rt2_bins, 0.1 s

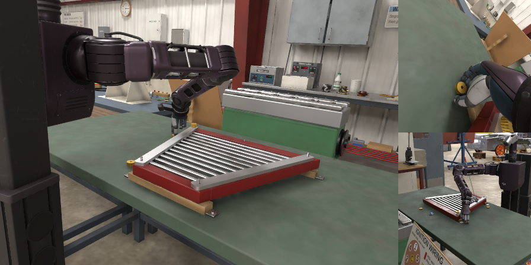R 541 -108 15, 0 -1 -100, 87 50 0, 37, tips 13 14 104, 19 64 105, 5 64 105, -9 34 55, -18 33 50. Base. Camera -447 -582 335, 90 34 -27, 37 -93 7

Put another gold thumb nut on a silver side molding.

0 128 128 128 128 128 128 154 128 132 128 128 124 128 128 124 128 128 128 128 128 128 128 128 128 128
